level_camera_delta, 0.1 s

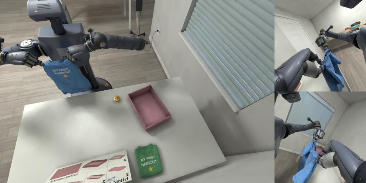R -532 555 520, 52 83 18, 85 -52 -4, 0, tips 15 37 125, 17 51 126, 7 45 63, -10 43 56, -22 41 51. L -371 558 562, -54 84 -11, 72 52 46, 0, tips 15 -39 123, 18 -54 124, 7 -45 63, -10 -43 56, -22 -42 51. Base. Camera 1677, 4 85 53, 100 -5 0

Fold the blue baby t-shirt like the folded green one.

R500500500500500500501t502521492i504480491m500499501r500499500l501499501 L500500500t501487495i501512495m500500500r500500500l501500500 B500500500
